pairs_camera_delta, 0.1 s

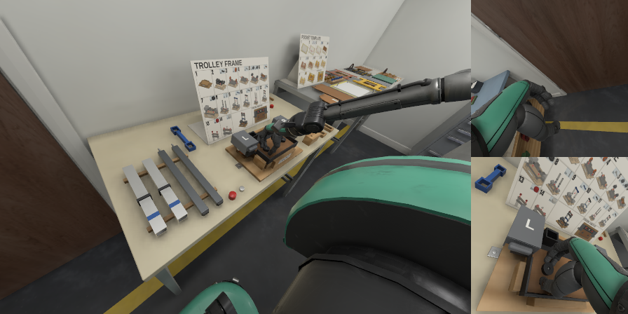R 121 -33 599, -16 71 69, -41 -68 61, 28, tips 15 26 124, 24 69 125, 7 69 125, -9 41 57, -22 40 52. L -601 264 -19, -16 70 69, 91 37 -17, 31, tips 15 -24 125, 24 -70 125, 6 -70 125, -10 -40 66, -21 -39 60. Base. Head -42 34. Camera 1198, 16 -70 -69

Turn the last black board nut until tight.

R: position x=+1 y=-1 z=+1 rotation rx=+1.7 ry=-5.6 rz=-4.8 grip=-1 thumb thumb_x=+0 thumb_y=+1 thumb_z=+0 index index_x=+0 index_y=+0 index_z=+0 middle middle_x=+0 middle_y=+1 middle_z=+0 little little_x=+0 little_y=+0 little_z=+0 | L: position x=+0 y=+0 z=+0 grip=-1 thumb thumb_x=+0 thumb_y=+0 thumb_z=+0 index index_x=+0 index_y=-1 index_z=+0 middle middle_x=+0 middle_y=+0 middle_z=+0 ring ring_x=+0 ring_y=+0 ring_z=+0 little little_x=+0 little_y=+0 little_z=+0 | base forward=+0 left=+0 turn_left=+0.0
